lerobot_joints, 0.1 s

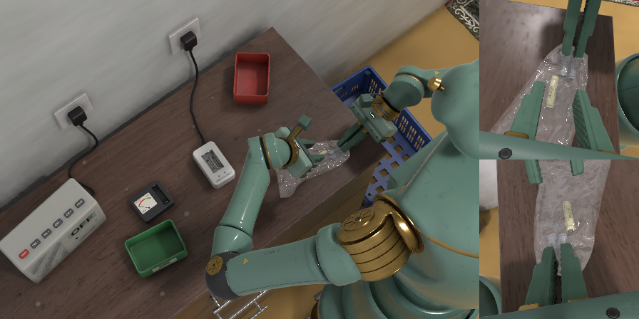R joints 25 32 -59 105 -128 49 -57, 344 7 786, 7 79 -61, 100 -9 0, 6. L joints 42 46 -67 109 -117 64 -69, 365 86 823, -8 -64 -76, -99 12 0, 30. Torso joints 338. Camera -104 618 2502, 31 -21 -93, -61 -79 -2
{"right_j1.pos": 24.8, "right_j2.pos": 32.4, "right_j3.pos": -59.4, "right_j4.pos": 104.7, "right_j5.pos": -128.0, "right_j6.pos": 49.4, "right_j7.pos": -56.8, "right_grip.pos": 6, "left_j1.pos": 42.1, "left_j2.pos": 45.8, "left_j3.pos": -66.5, "left_j4.pos": 108.8, "left_j5.pos": -116.8, "left_j6.pos": 64.3, "left_j7.pos": -68.6, "left_grip.pos": 28, "t1.pos": 338.4}

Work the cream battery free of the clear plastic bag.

{"right_j1.pos": 24.8, "right_j2.pos": 32.3, "right_j3.pos": -59.5, "right_j4.pos": 104.4, "right_j5.pos": -128.2, "right_j6.pos": 49.5, "right_j7.pos": -56.8, "right_grip.pos": 7, "left_j1.pos": 43.4, "left_j2.pos": 43.6, "left_j3.pos": -68.0, "left_j4.pos": 106.5, "left_j5.pos": -116.1, "left_j6.pos": 65.7, "left_j7.pos": -71.8, "left_grip.pos": 17, "t1.pos": 338.3}
